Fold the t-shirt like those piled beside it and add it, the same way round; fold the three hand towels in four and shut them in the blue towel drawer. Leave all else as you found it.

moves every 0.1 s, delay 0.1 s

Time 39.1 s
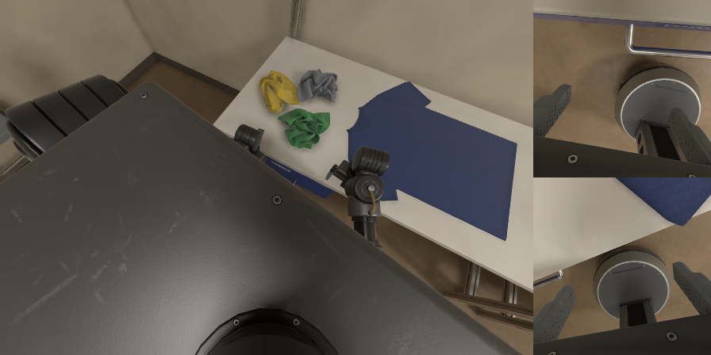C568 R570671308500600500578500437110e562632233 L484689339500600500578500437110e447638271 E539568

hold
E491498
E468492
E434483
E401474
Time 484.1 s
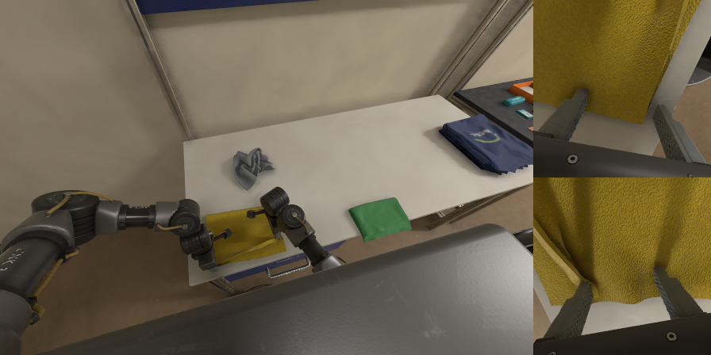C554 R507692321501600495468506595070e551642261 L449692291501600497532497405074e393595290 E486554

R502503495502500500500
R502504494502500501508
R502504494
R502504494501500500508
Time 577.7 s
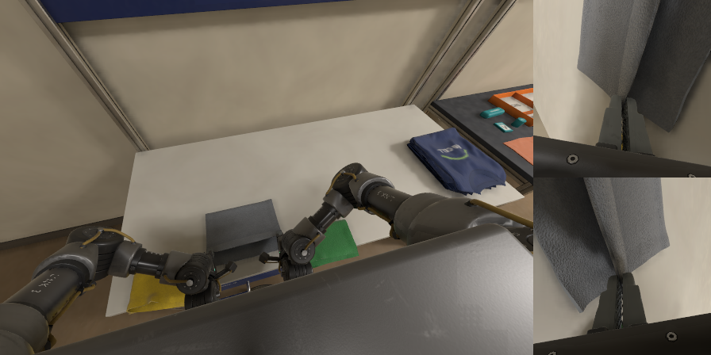C554 R511685313481565574484424563004e561611322 L447685296481565574516576437004e399614277 E486554

R501497499500500500539 L500497499500500500534
R500496500 L500497499
R500497500 L500497499
R500497499 L500497499
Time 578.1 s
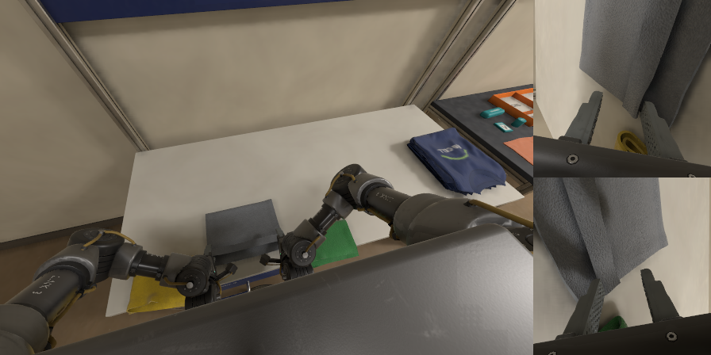C554 R511684312481564574484423562044e561612322 L447684296481564574516576438047e399615276 E486554

R500498498 L501497498
R500497497 L501497497
R501495494499500499500 L501495495499500500500
R502492492498500499500 L502492492498500500500
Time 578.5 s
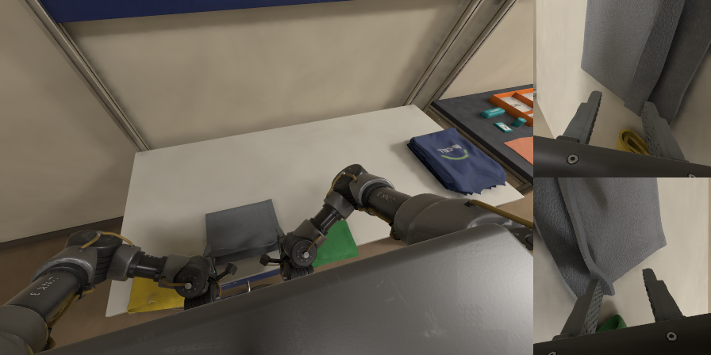C554 R511683312481564574484423562046e562612322 L447683295481564574516576438046e398615275 E486554

R504488489 L503488489498500499500
R504486486498500500500 L503486486498500499500
R504484486497500500500 L503484486498500499500
R503484488 L503484487497500500500
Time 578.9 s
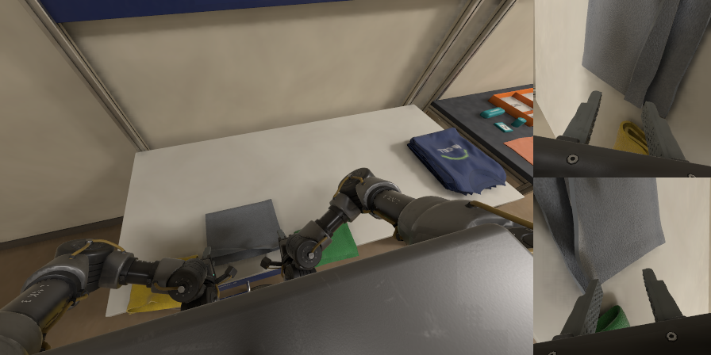C554 R513679307482566572483425564046e567614320 L448679291482567572517575435046e394617270 E486554

R502486491498500499500 L503486491498500500500
R501489494498500499500 L502489493498500500500
R501493497
hold
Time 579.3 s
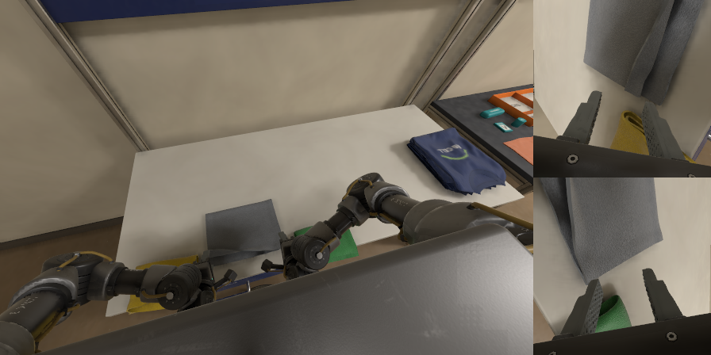C554 R514674304482569570483428567046e573616317 L449674287482569570517572433046e391619264 E486554

hold
hold
hold
L500500502499500499497
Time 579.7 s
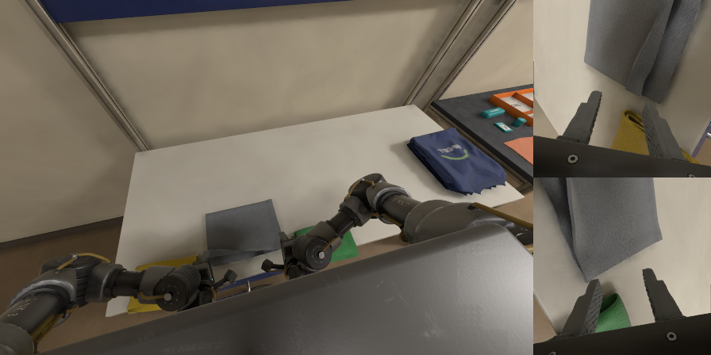C554 R514673303482570570483428567046e574616317 L450673287482569570517572433046e390619263 E486554

L500500504497500499490
L499501507495500499500
L500502510492500498488
L500503514490500497500
